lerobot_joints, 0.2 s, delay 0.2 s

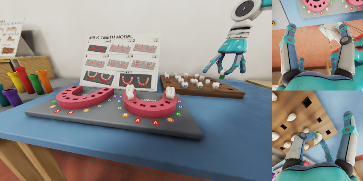R joints 40 117 -53 105 111 -71 -146, 329 -579 895, 0 0 -100, -86 51 0, 14, tips 0 -13 123, 81 0 119, 0 14 123, -81 0 119. L joints 118 48 -73 98 -59 98 -11, 391 90 1091, 0 0 -100, 0 -100 0, 126, tips 0 73 123, 73 0 123, 0 -73 123, -73 0 123. Torso joints 350. Base. Head -29 23. Camera 159 -44 976, 81 -44 -39, -48 -88 0
{"right_j1.pos": 40.1, "right_j2.pos": 116.7, "right_j3.pos": -52.7, "right_j4.pos": 105.3, "right_j5.pos": 111.3, "right_j6.pos": -70.6, "right_j7.pos": -145.9, "right_grip.pos": 11, "right_thumb_x.pos": 0.0, "right_thumb_y.pos": -13.2, "right_thumb_z.pos": 123.4, "right_index_x.pos": 81.5, "right_index_y.pos": 0.0, "right_index_z.pos": 119.0, "right_middle_x.pos": 0.0, "right_middle_y.pos": 13.8, "right_middle_z.pos": 123.0, "right_ring_x.pos": -81.2, "right_ring_y.pos": 0.0, "right_ring_z.pos": 119.3, "left_j1.pos": 117.9, "left_j2.pos": 48.1, "left_j3.pos": -72.8, "left_j4.pos": 98.0, "left_j5.pos": -59.1, "left_j6.pos": 97.9, "left_j7.pos": -11.5, "left_grip.pos": 100, "left_thumb_x.pos": 0.0, "left_thumb_y.pos": 72.7, "left_thumb_z.pos": 123.1, "left_index_x.pos": 72.8, "left_index_y.pos": 0.0, "left_index_z.pos": 123.1, "left_middle_x.pos": 0.0, "left_middle_y.pos": -72.8, "left_middle_z.pos": 123.1, "left_ring_x.pos": -72.8, "left_ring_y.pos": 0.0, "left_ring_z.pos": 123.1, "t1.pos": 349.7, "forward.pos": 0.0, "left.pos": 0.0, "turn_left.pos": 0.0, "pan.pos": -28.5, "tilt.pos": 23.0}

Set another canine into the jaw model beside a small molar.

{"right_j1.pos": 49.2, "right_j2.pos": 115.2, "right_j3.pos": -50.7, "right_j4.pos": 121.3, "right_j5.pos": 107.9, "right_j6.pos": -75.4, "right_j7.pos": -139.4, "right_grip.pos": 0, "right_thumb_x.pos": 0.0, "right_thumb_y.pos": -2.7, "right_thumb_z.pos": 117.1, "right_index_x.pos": 75.4, "right_index_y.pos": 0.0, "right_index_z.pos": 121.4, "right_middle_x.pos": 0.0, "right_middle_y.pos": -1.4, "right_middle_z.pos": 114.4, "right_ring_x.pos": -76.5, "right_ring_y.pos": 0.0, "right_ring_z.pos": 121.6, "left_j1.pos": 117.9, "left_j2.pos": 48.1, "left_j3.pos": -72.8, "left_j4.pos": 97.9, "left_j5.pos": -59.1, "left_j6.pos": 98.0, "left_j7.pos": -11.5, "left_grip.pos": 100, "left_thumb_x.pos": 0.0, "left_thumb_y.pos": 72.7, "left_thumb_z.pos": 123.1, "left_index_x.pos": 72.8, "left_index_y.pos": 0.0, "left_index_z.pos": 123.1, "left_middle_x.pos": 0.0, "left_middle_y.pos": -72.8, "left_middle_z.pos": 123.1, "left_ring_x.pos": -72.8, "left_ring_y.pos": 0.0, "left_ring_z.pos": 123.1, "t1.pos": 349.1, "forward.pos": 0.0, "left.pos": 0.0, "turn_left.pos": 0.0, "pan.pos": -28.5, "tilt.pos": 23.0}
